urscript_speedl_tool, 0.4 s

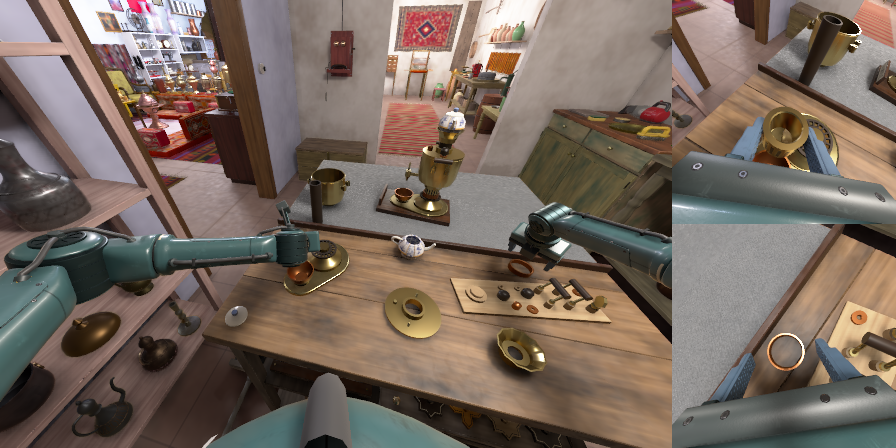R 571 484 461, 42 87 27, 56 0 -83, 84. L -104 425 469, -9 62 78, 99 -1 12, 53. Base. Head -2 38. Camera 549, 0 62 79, 100 0 0

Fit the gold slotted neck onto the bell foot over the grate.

speedl(in_tool([0.000, 0.000, 0.000, 0.00, 0.00, 0.00]), a=5) # right
rq_move(60) # right
speedl(in_tool([0.018, 0.132, 0.055, 0.00, 0.00, 0.00]), a=5) # left
rq_move(154) # left
set_base([0.000, 0.000, 0.000])
set_head([0.00, 0.00])
